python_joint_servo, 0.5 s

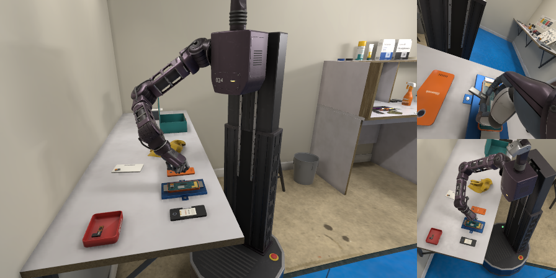R joints 45 41 -83 99 87 -70 -64, 307 -98 822, -15 -21 -97, -49 87 -11, 11, tips 14 22 91, 15 54 92, 6 38 52, -8 35 47, -18 35 43. Torso joints 755. Base. Camera 858 508 1257, -73 -59 -34, -63 78 -1
arm.servo_j([0.792, 0.714, -1.442, 1.727, 1.519, -1.222, -1.115])
arm.gripper.move(0.011)
arm.move_thumb(0.014, 0.022, 0.091)
arm.move_index(0.015, 0.054, 0.092)
arm.move_middle(0.006, 0.038, 0.052)
arm.move_ring(-0.008, 0.035, 0.047)
arm.move_little(-0.018, 0.035, 0.043)
torso.move(0.755)
base.move(0.000, 0.000, 0.000)

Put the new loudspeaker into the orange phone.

arm.servo_j([0.885, 0.480, -1.625, 1.550, 1.684, -1.200, -1.398])
arm.gripper.move(0.000)
arm.move_thumb(0.012, 0.026, 0.089)
arm.move_index(0.016, 0.047, 0.089)
arm.move_middle(0.006, 0.038, 0.053)
arm.move_ring(-0.009, 0.036, 0.047)
